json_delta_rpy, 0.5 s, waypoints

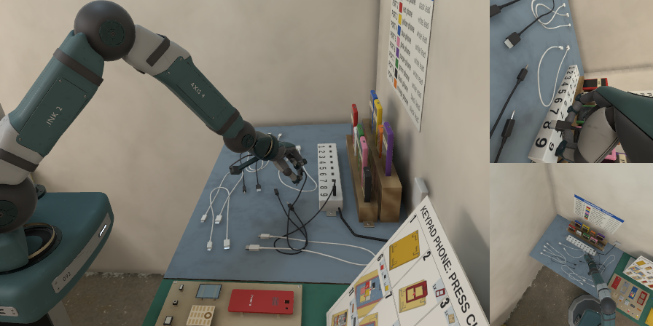R 559 410 84, 60 -8 -80, 21 97 6, 4, tips 18 33 107, 24 57 109, 7 45 63. Base. Camera 601 -485 606, -19 87 -46, 98 16 -11

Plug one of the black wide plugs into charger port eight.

{"arm": {"position": {"x": 44.7, "y": 23.0, "z": 12.7}, "rotation": {"roll": -9.6, "pitch": -16.1, "yaw": 12.5}, "grip": 0.00, "thumb": {"thumb_x": 1.2, "thumb_y": 11.2, "thumb_z": -6.4}, "index": {"index_x": -3.5, "index_y": -12.7, "index_z": -7.7}, "middle": {"middle_x": 0.0, "middle_y": 0.0, "middle_z": -0.1}}, "base": {"forward": 0.1, "left": 0.0, "turn_left": 0.0}}
